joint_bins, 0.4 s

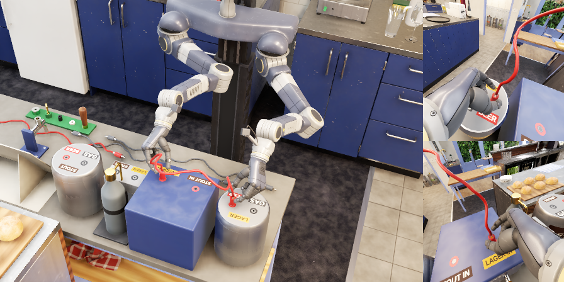R joints -55 87 74 68 -66 -50 40, 706 17 270, 45 53 -72, 77 -64 0, 15, tips 16 26 124, 15 68 125, 7 43 67, -10 41 60, -22 40 54. L joints 43 75 -56 70 49 -61 72, 721 279 262, 45 -54 -72, -77 -64 0, 17, tips 16 -24 124, 15 -69 125, 7 -44 67, -10 -41 59, -22 -40 54. Torso joints 558. Base. Camera 1795 556 1488, -70 -24 -67, -35 94 3

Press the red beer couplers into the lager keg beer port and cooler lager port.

128 128 128 128 128 128 128 39 127 128 128 128 128 128 128 128 130 128 129 131 128 129 132 128 128 128 128 128 128 128 41 128 128 128 128 128 128 127 128 130 128 127 132 128 127 131 128 128 128 128
